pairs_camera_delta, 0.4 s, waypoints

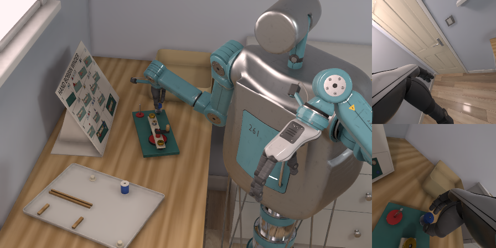R -111 -87 2146, -5 83 55, 24 -53 82, 35, tips 15 21 124, 24 71 125, 7 72 126. L 182 116 1082, -5 83 55, 76 -33 56, 96, tips 15 12 123, 21 -106 124, 4 -106 125. Base. Camera 1188, 5 -83 -55

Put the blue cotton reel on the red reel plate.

R: position x=-8 y=+0 z=-57 rotation rx=+0.6 ry=-8.8 rz=-5.6 grip=+1 thumb thumb_x=+0 thumb_y=+0 thumb_z=+0 index index_x=+0 index_y=+0 index_z=+0 middle middle_x=+0 middle_y=+0 middle_z=+0 | L: position x=+0 y=+0 z=+0 | base forward=+0 left=+0 turn_left=+0.0
